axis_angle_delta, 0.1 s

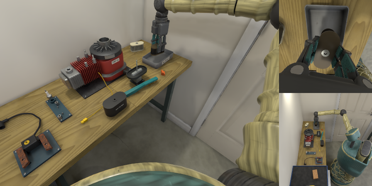R 838 -356 94, 0 0 -100, -96 -29 0, 42. Base. Camera 127 -24 502, 66 -20 -72, -29 -96 0

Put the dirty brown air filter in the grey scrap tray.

position: 0.0 0.1 -0.3; rotation: -0.63 -0.69 0.36 0.1; gripper: 4.0
